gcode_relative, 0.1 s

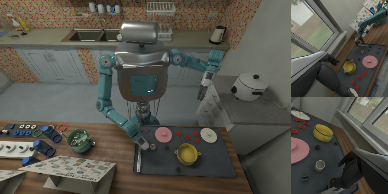R 505 -33 87, -7 11 -99, 81 59 1, 27, tips 15 18 124, 15 76 125, 6 43 74. L 319 340 401, 0 0 -100, -88 48 0, 96, tips 15 12 123, 21 -106 124, 4 -106 125. Base. Camera 849 -71 991, -67 8 -74, 12 99 0

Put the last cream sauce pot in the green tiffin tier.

T1 G91 G1 X-5.7 Y15.5 Z-5.8 A0.4 B0.6 C-0.2 S26.9
